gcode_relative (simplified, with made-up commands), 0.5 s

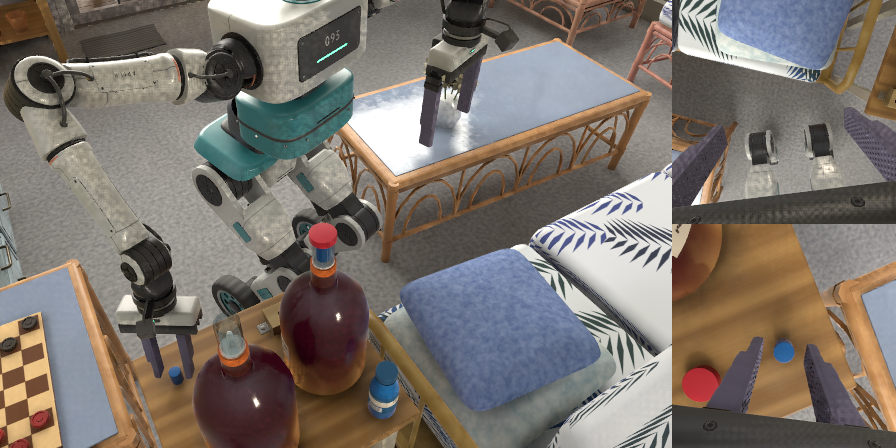R 262 -606 643, 11 -14 -98, -80 -60 0, 45. L 440 -21 950, 0 0 -100, 0 -100 0, 128. Base. Camera 801 -813 1539, -43 55 -72, 78 62 1

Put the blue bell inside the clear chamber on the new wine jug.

T1 G91 G1 X-0.2 Y-0.1 Z-0.6 A0.0 B0.0 C0.0 S5.2
